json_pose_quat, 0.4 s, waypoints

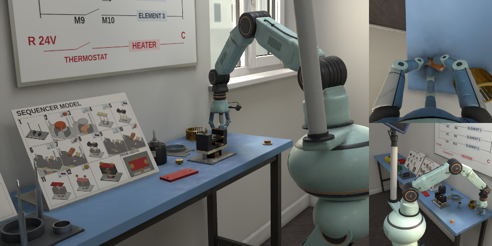R 533 -235 14, 1 0 -100, 33 94 0, 15, tips 0 -15 146, 14 8 146, -14 8 146. Base. Camera -562 1434 445, 60 -77 -19, -79 -61 -4
{"arm": {"position": [0.533, -0.235, 0.014], "rotation": [0.003, 0.169, 0.986, -0.001], "gripper": 0.015, "thumb": [0.000, -0.015, 0.146], "index": [0.014, 0.008, 0.146], "middle": [-0.014, 0.008, 0.146]}, "base": [0.000, 0.000, 0.000]}

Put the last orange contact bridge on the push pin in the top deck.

{"arm": {"position": [0.533, -0.235, 0.016], "rotation": [0.001, 0.169, 0.986, 0.000], "gripper": 0.000, "thumb": [0.000, 0.000, 0.138], "index": [-0.005, -0.002, 0.134], "middle": [0.005, -0.003, 0.134]}}
